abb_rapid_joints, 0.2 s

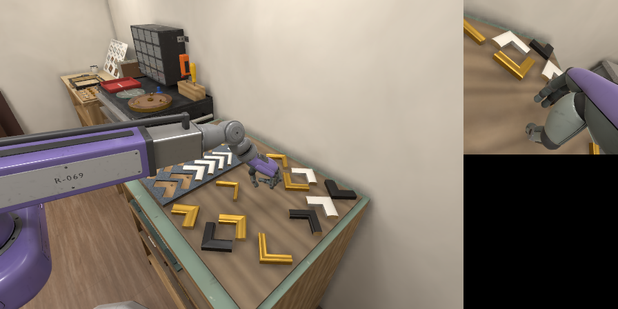R joints 6 85 100 -25 -55 43, 721 -123 80, 1 -1 -100, 77 -64 1, 35, tips 15 22 122, 24 72 123, 6 72 123, -8 31 79, -18 32 71. Torso joints 693. Base. Camera 284 -506 590, 51 65 -57, 79 -61 1
MoveAbsJ [6.2,84.7,99.8,-24.7,-54.6,42.9], vmax, fine, tool0;
g_MoveTo 34.9;
Set_thumb [14.5,22.4,122.0];
Set_index [23.5,72.2,122.7];
Set_middle [6.3,72.4,122.8];
Set_ring [-8.3,31.5,78.6];
Set_little [-18.3,32.0,70.6];
Set_torso [692.6];
Set_base [0.0,0.0,0.0];

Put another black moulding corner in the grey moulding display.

g_MoveTo 35.0;
Set_thumb [14.7,22.3,122.0];
Set_index [23.5,72.3,122.7];
Set_middle [6.3,72.5,122.7];
Set_ring [-8.3,31.4,78.3];
Set_little [-18.0,32.1,70.9];
Set_base [11.5,-56.3,0.0];
